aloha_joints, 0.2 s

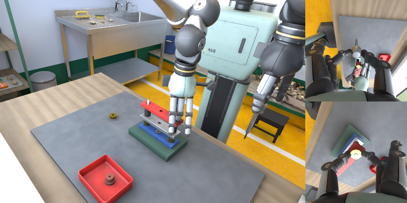R joints 122 6 -112 89 -72 32 136, 524 8 163, 0 0 -100, 80 60 0, 23, tips 0 -22 145, 23 88 141, 0 19 146, -23 84 143. L joints 148 28 -131 99 -75 47 -39, 518 214 296, 1 -1 -100, 99 -13 1, 20, tips 0 21 145, 23 -78 145, 0 -17 146, -23 -78 145. Torso joints 672. Base. Camera 998 221 532, -71 -46 -54, -59 81 8
[2.583, 0.486, -2.292, 1.720, -1.310, 0.816, -0.681, 0.16, 0.000, 0.021, 0.145, 0.023, -0.078, 0.145, 0.000, -0.017, 0.146, -0.023, -0.078, 0.145, 2.132, 0.097, -1.963, 1.558, -1.251, 0.561, 2.374, 0.18, 0.000, -0.022, 0.145, 0.023, 0.088, 0.141, 0.000, 0.019, 0.146, -0.023, 0.084, 0.143, 0.672, 0.000, 0.000, 0.000]

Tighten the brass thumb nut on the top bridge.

[2.583, 0.486, -2.292, 1.721, -1.309, 0.815, -0.680, 0.04, 0.000, 0.008, 0.140, 0.023, -0.079, 0.145, 0.000, 0.002, 0.138, -0.023, -0.079, 0.145, 2.117, 0.101, -1.946, 1.550, -1.273, 0.550, 2.726, 0.06, 0.000, -0.011, 0.142, 0.023, 0.088, 0.141, 0.000, 0.006, 0.142, -0.023, 0.090, 0.139, 0.673, 0.000, 0.000, 0.000]
